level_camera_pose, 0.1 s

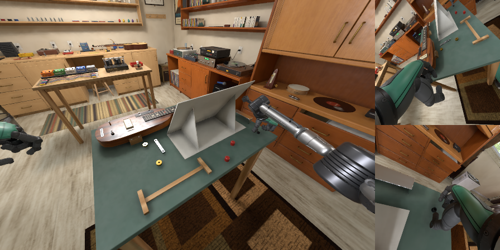R 398 455 518, 1 100 1, 95 -1 31, 20, tips 17 22 106, 17 71 107, 6 44 75, -10 40 66, -22 39 60. L -452 286 211, 0 100 0, -68 0 -73, 13, tips 17 -27 106, 17 -67 108, 6 -43 74, -10 -40 66, -21 -39 59. Base. Head 0 30. Camera 1291, 0 62 78, 100 0 0
R600614379501600501595499531020t500500500i500500500m500500500r500500500l500500500 L387572303500600500432500427013t500500500i500500500m500500500r500500500l500500500 B500500500 E500500

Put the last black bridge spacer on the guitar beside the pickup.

R599616379501600501595499531016t501503500i501496500m500499500 Li500501499m500499499
